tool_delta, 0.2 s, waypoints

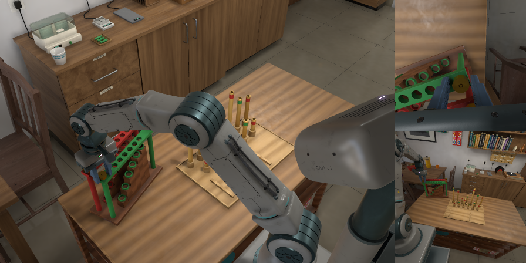R -286 886 735, 1 100 0, -68 0 -73, 34. Base. Camera 1119, 0 69 72, 100 0 0

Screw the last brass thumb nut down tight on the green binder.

R500500499500499439500 B500500500
